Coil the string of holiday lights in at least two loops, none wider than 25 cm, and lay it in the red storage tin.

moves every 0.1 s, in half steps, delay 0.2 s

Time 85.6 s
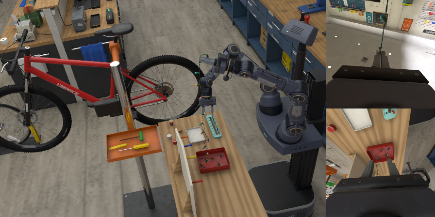C540 R528891681499590457600500498040e579821764 L517736619405474518481500402002e640791603

L502542515499500497500
L510542503
L512530500
L507516500
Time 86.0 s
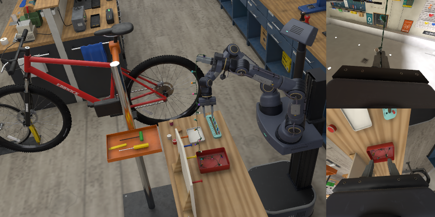C540 R528891681499590457600500498040e579821764 L514741626405475518481500402002e640791605

hold
L502500501
hold
hold
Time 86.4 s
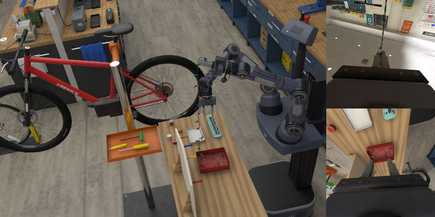C540 R528891681499590457600500498040e579821764 L515745626405476519481500402002e643791604

hold
hold
hold
hold
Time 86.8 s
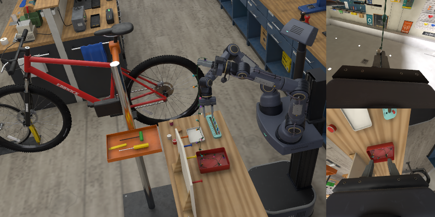C540 R528891681499590457600500498040e579821764 L515746626405476519481500402002e643791604

hold
hold
hold
hold
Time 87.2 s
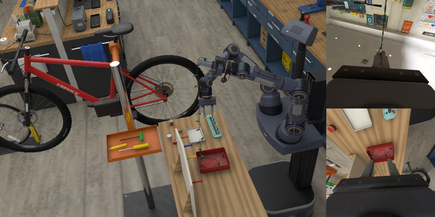C540 R528891681499590457600500498040e579821764 L515746626405476519481500402002e643791604

hold
hold
hold
hold
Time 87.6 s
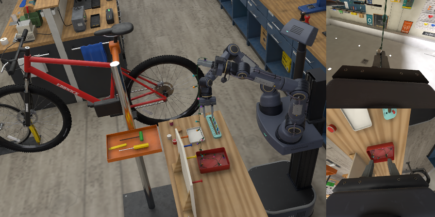C540 R528891681499590457600500498040e579821764 L515746626405476519481500402002e643791604

hold
hold
hold
hold
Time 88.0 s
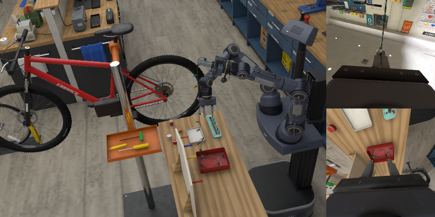C540 R528891681499590457600500498040e579821764 L515746626405476519481500402002e643791604

hold
hold
hold
hold
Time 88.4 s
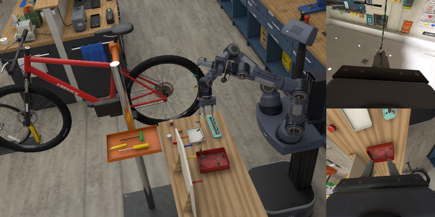C540 R528891681499590457600500498040e579821764 L515746626405476519481500402002e643791604

hold
hold
hold
hold
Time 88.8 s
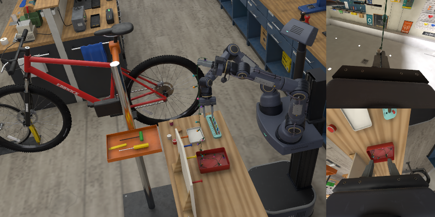C540 R528891681499590457600500498040e579821764 L515746626405476519481500402002e643791604

hold
hold
hold
hold
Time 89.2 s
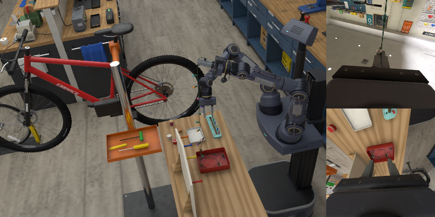C540 R528891681499590457600500498040e579821764 L515746626405476519481500402002e643791604

hold
hold
hold
hold
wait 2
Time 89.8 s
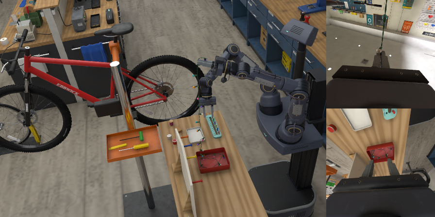C540 R528891681499590457600500498040e579821764 L515746626405476519481500402002e643791604

L504500500
L508508498499500497500
L511518493
L517532487499500495500
L519544484499500495500
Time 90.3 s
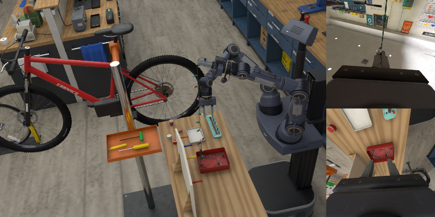C540 R528891681499590457600500498040e579821764 L516746626405477519481500402002e643791604

L525554482498500492500
L529562483499500490500
L536564491499502490500
L539566500497502489500
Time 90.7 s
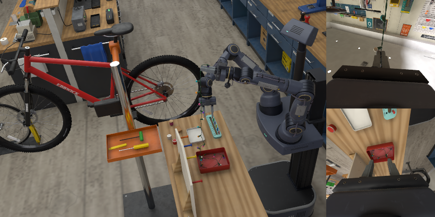C540 R528891681499590457600500498040e579821764 L519756623404481519481500402002e650791601

L543566507497500489500
L540562510497500489500
L536552510498500492500
L527538509499500495500
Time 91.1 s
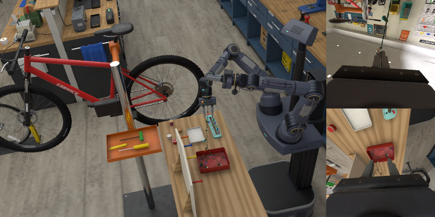C540 R528891681499590457600500498040e579821764 L527770622403488519480500402002e660792599

L514520504
L506506501
hold
hold
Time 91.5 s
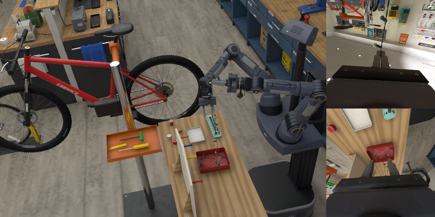C540 R528891681499590457600500498040e579821764 L532778624402493519481500402002e666792600

hold
hold
hold
hold
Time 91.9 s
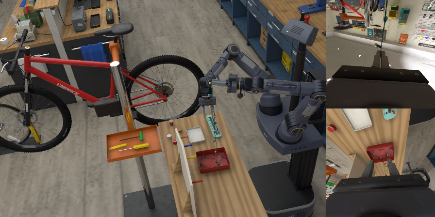C540 R528891681499590457600500498040e579821764 L532778624402493519481500402002e666792600

hold
hold
hold
hold
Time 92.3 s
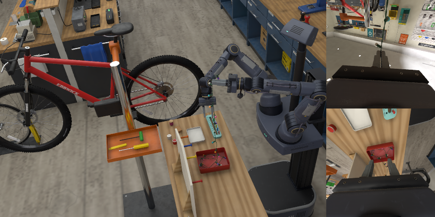C540 R528891681499590457600500498040e579821764 L532778624402493519481500402002e666792600

hold
hold
hold
hold
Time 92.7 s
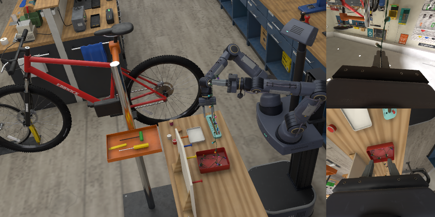C540 R528891681499590457600500498040e579821764 L532778624402493519481500402002e666792600

hold
hold
hold
hold
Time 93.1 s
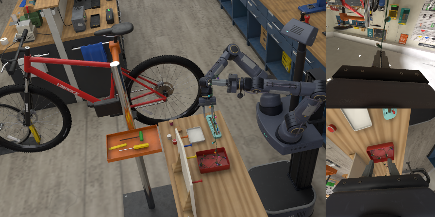C540 R528891681499590457600500498040e579821764 L532778624402493519481500402002e666792600

hold
hold
hold
hold
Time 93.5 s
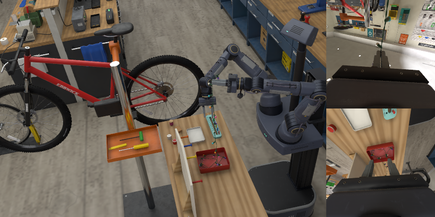C540 R528891681499590457600500498040e579821764 L532778624402493519481500402002e666792600

hold
hold
hold
hold
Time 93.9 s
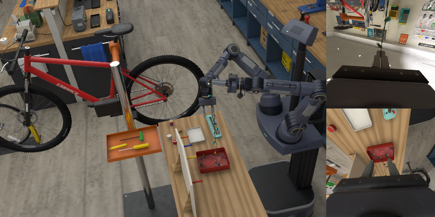C540 R528891681499590457600500498040e579821764 L532778624402493519481500402002e666792600

hold
hold
hold
hold
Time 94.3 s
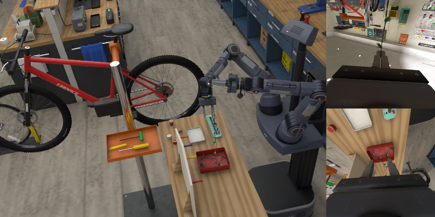C540 R528891681499590457600500498040e579821764 L532778624402493519481500402002e666792600

hold
hold
hold
hold
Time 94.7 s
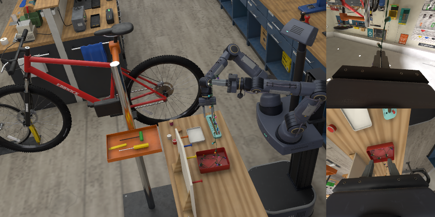C540 R528891681499590457600500498040e579821764 L532778624402493519481500402002e666792600

hold
hold
hold
hold
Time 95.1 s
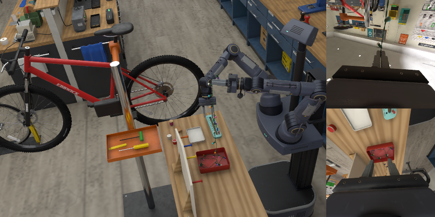C540 R528891681499590457600500498040e579821764 L532778624402493519481500402002e666792600

hold
hold
hold
hold
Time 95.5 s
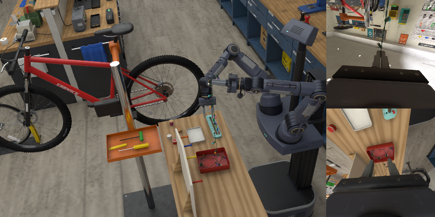C540 R528891681499590457600500498040e579821764 L532778624402493519481500402002e666792600

hold
hold
hold
hold
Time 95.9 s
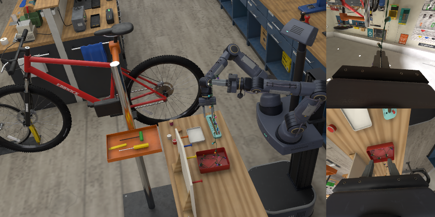C540 R528891681499590457600500498040e579821764 L532778624402493519481500402002e666792600

hold
hold
hold
hold
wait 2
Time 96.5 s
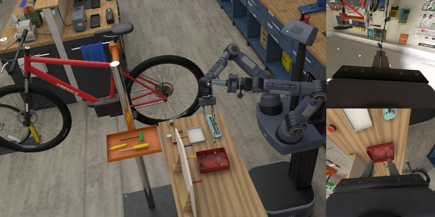C540 R528891681499590457600500498040e579821764 L532778624402493519481500402002e666792600

hold
hold
hold
hold
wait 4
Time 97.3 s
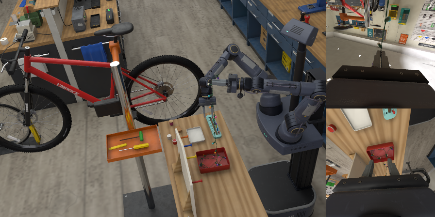C540 R528891681499590457600500498040e579821764 L532778624402493519481500402002e666792600

hold
hold
hold
hold
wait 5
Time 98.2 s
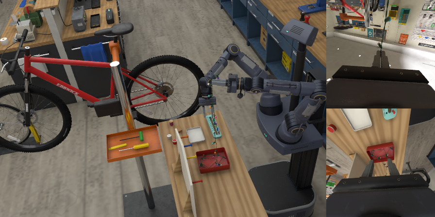C540 R528891681499590457600500498040e579821764 L532778624402493519481500402002e666792600

hold
hold
hold
hold
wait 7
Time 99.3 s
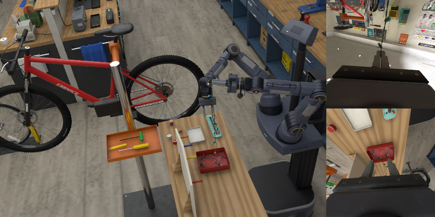C540 R528891681499590457600500498040e579821764 L532778624402493519481500402002e666792600

hold
hold
hold
hold
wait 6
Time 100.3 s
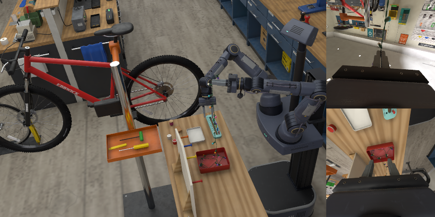C540 R528891681499590457600500498040e579821764 L532778624402493519481500402002e666792600

L508500507499500497500
L514502515500502496500
L521506524499502495500
L523510535497502493500
L527520540497502489500
